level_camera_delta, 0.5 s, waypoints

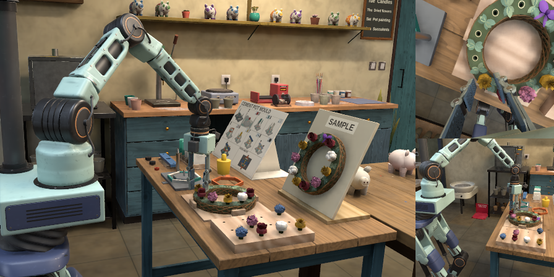R -19 481 1437, 0 100 1, 88 0 -48, 43. Base. Camera 551, 1 21 98, 100 -3 0

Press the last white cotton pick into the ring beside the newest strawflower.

R534454460499497500503
